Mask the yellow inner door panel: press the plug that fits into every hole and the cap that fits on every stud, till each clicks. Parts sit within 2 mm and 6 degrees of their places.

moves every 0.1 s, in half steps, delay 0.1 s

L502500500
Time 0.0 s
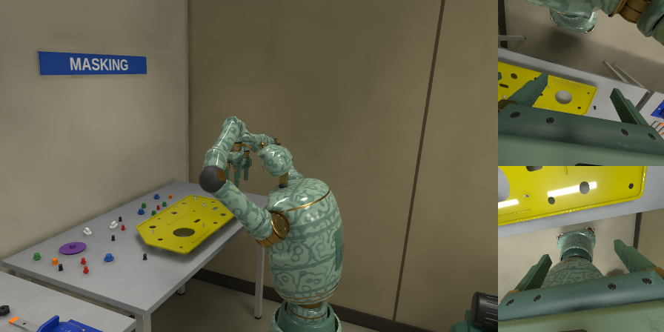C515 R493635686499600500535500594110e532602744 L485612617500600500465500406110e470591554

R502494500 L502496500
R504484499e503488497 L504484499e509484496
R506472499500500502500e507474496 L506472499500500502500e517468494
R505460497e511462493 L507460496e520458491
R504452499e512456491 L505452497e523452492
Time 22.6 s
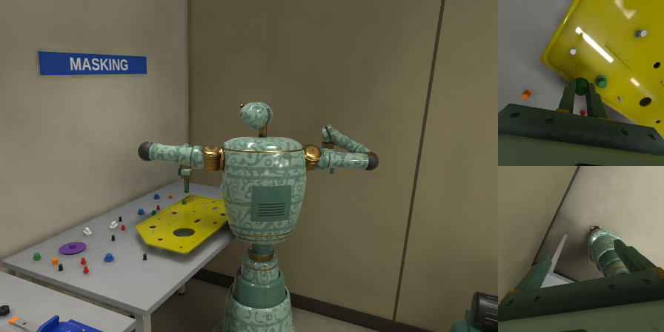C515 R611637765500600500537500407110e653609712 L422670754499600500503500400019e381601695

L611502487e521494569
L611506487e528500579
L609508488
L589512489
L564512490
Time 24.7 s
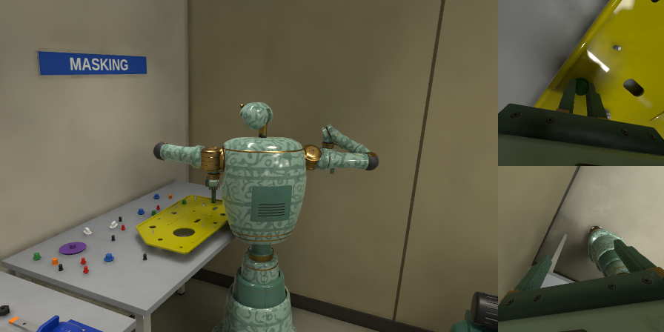C515 R611638764500600500537500407110e653610713 L454683750500600500503500400019e391607720

L500506500500500500519
L500500500
L500498500
L499492498
L497474499
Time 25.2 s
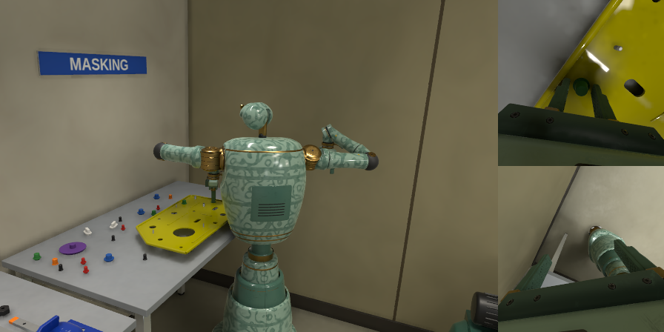C515 R611638765500600500537500407110e653610713 L454683751500600500503500400038e391607720

L490456506
L459456525
L425466543
L408480553
L405492555
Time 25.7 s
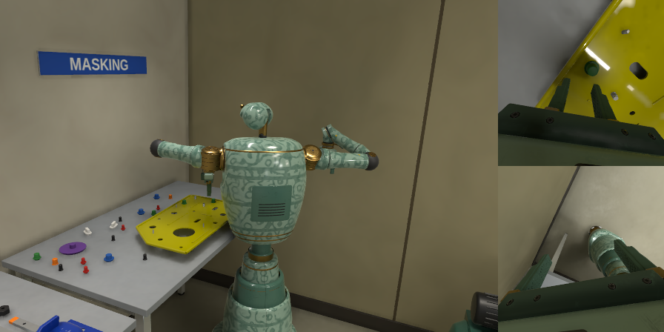C515 R611638765500600500537500407110e653610713 L442674757500600500503500400038e387601711

L406498554
L405500555
L405500555
L404502553
L403504556
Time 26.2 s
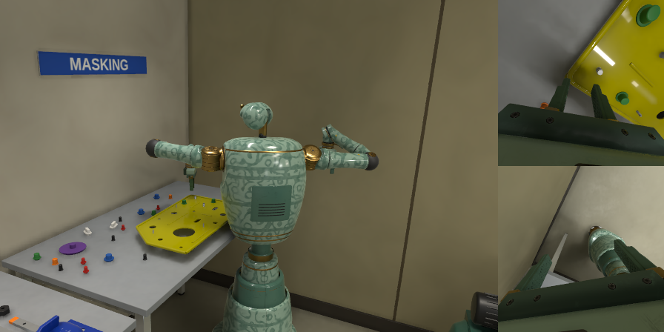C515 R611637765500600500537500407110e653610713 L416673772501600500503500400038e385601708

L405510555
L406518554
L411526551
L430532539
L454530528
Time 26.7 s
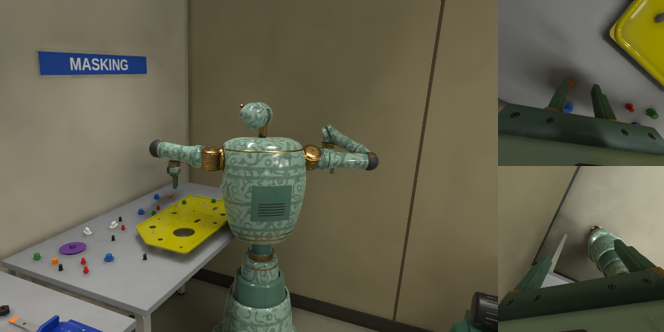C515 R611638765500600500537500407110e653610713 L390677787501600499503499400038e390605717

L478518513
hold
hold
L500500500
hold
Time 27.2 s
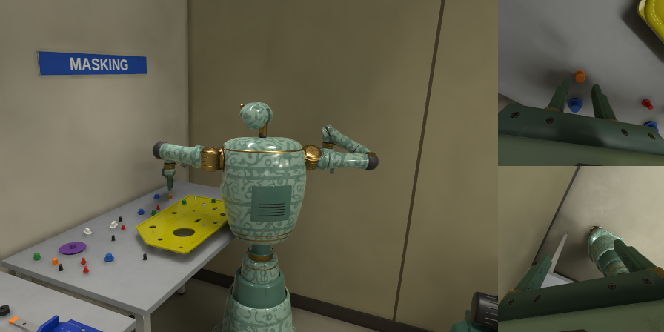C515 R611638765500600500537500407110e653610713 L386680789500600500503500400038e391606719

L500510500
L500524500
L500534500
L498536501
L500532500
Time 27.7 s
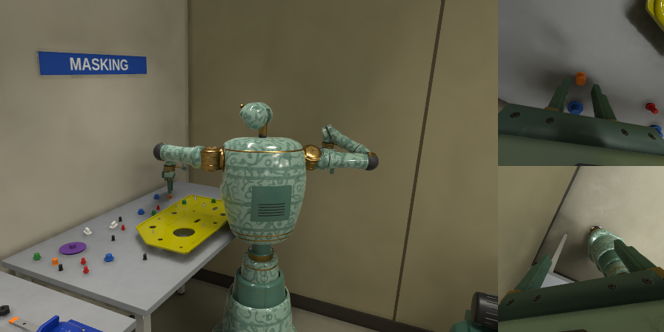C515 R611638765500600500537500407110e653610713 L386686789500600500503500400038e392610720

L500526500
L499520498
L499512498
L500506500
L502502499
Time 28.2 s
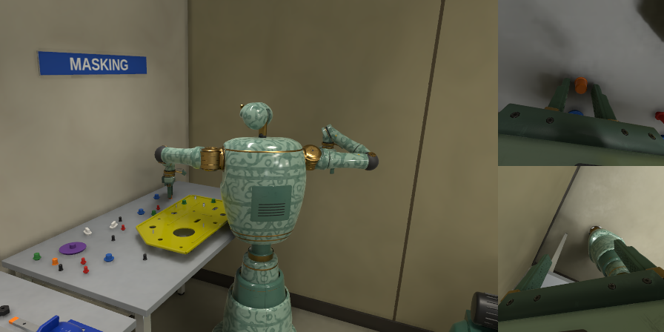C515 R611638765500600500537500407110e653610713 L385692789500600500503500400038e393612721

hold
hold
L500498500500500500462
hold
L500500500
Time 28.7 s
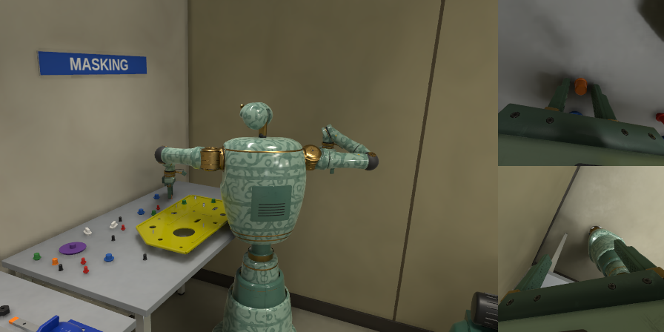C515 R611638765500600500537500407110e653610713 L386692789500600500503500400021e393612721

hold
L499490498
L499472498
L505448497
L514428489
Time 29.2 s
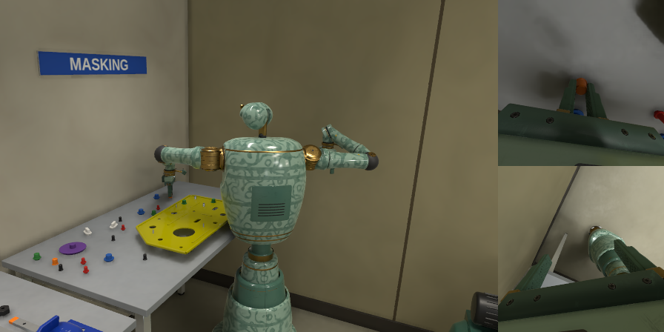C515 R611638765500600500537500407110e653610713 L386688789500600500503500400018e391609720

L532426476e480450467
L552440462e478462460
L566460451e479478457
L574476444e483484464
L577488442
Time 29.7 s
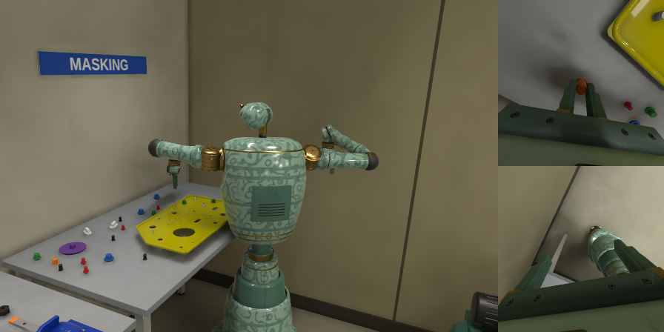C515 R611638765500600500537500407110e653610713 L398673780499600501503501400018e386600709

L579496441
L577502442
L575506443
L568508450
L550508463
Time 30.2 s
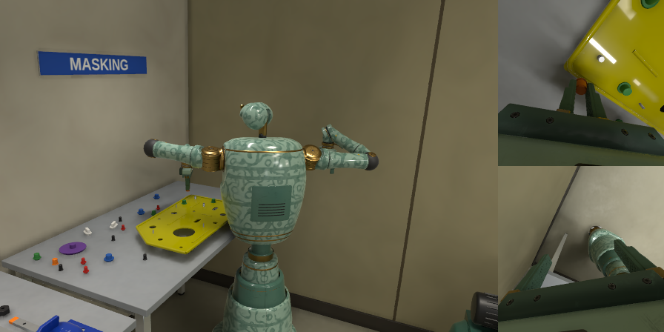C515 R611638765500600500537500407110e653610713 L419673765499600500503500400018e383601704

L531508477
L513504490
hold
hold
L502502499
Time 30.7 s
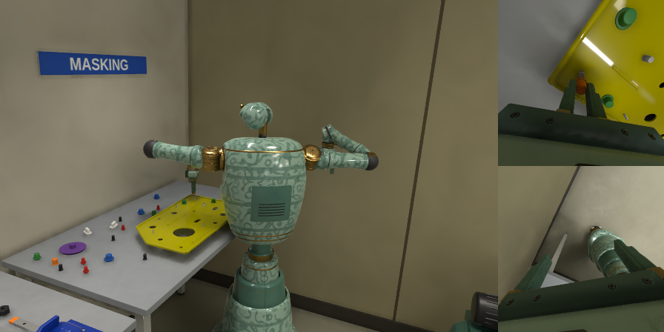C515 R611638765500600500537500407110e653610713 L425674761500600500503500400018e383601704

L504504500
L507506500
L507508500
L507508500
L507508500
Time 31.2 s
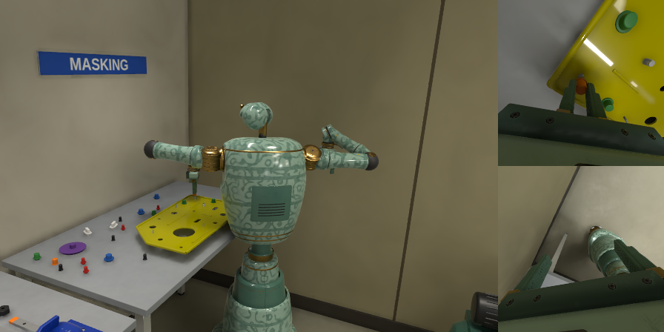C515 R611638765500600500537500407110e653610713 L426676761500600500503500400018e384602705

L504508500
L502508499
L499510498
L499510498
L500510500
